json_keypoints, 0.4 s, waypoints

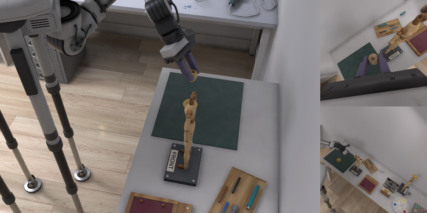R 612 -272 312, 38 -41 -83, -72 -69 1, 28. Base. Camera 342 -1086 1098, 14 66 -74, 98 -21 -1
{"arm": {"points": [566.0, -222.4, 411.3, 629.2, -255.8, 312.0, 594.8, -288.5, 312.5]}, "base": [0.0, 0.0, 0.000]}

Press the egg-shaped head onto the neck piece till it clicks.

{"arm": {"points": [530.3, -287.7, 485.6, 571.8, -352.4, 392.9, 553.6, -360.8, 392.8]}, "base": [-0.1, 0.0, 0.000]}
